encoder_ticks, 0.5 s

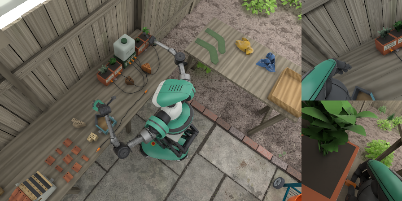R joints 116 53 -105 54 -112 77 -80, 675 -546 32, 22 12 -97, -1 -99 -13, 1, tips 18 36 106, 18 58 108, 6 45 63, -10 43 56, -22 42 51. L joints 112 75 -47 102 95 -99 33, 490 336 307, -1 -23 -97, -100 1 1, 96, tips 15 12 123, 21 -106 124, 4 -106 125, -13 -107 122, -28 -104 102. Torso joints 123. Base. Camera -45 658 1678, 19 -38 -91, -81 -59 8
3368,2653,848,2665,779,2924,1140,1,18,36,106,18,58,108,6,45,63,-10,43,56,-22,42,51,3323,2900,1516,3211,3124,924,2428,96,15,12,123,21,-106,124,4,-106,125,-13,-107,122,-28,-104,102,123,0,0,2048

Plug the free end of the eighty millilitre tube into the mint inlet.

3362,2634,851,2636,784,2919,1130,0,20,60,91,25,30,81,6,45,63,-10,42,56,-21,41,52,3323,2899,1515,3209,3123,925,2427,96,15,12,123,21,-106,124,4,-106,125,-13,-107,122,-28,-104,102,123,0,0,2048
